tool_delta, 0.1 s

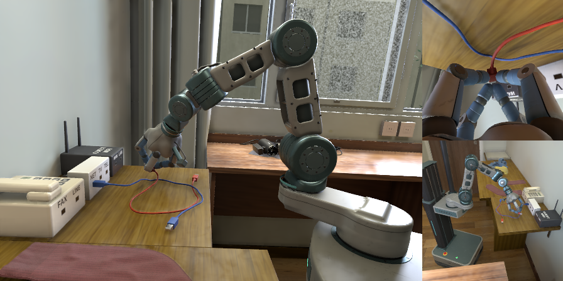R -177 254 795, -45 76 47, -88 -46 -11, 11, tips 0 -20 154, 21 0 155, 0 10 151, -9 0 151. Base. Camera 321, 1 21 98, 100 -6 0

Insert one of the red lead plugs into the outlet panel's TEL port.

R506512501488511481489t500509496i481499490m500492496r508500496 B500500500
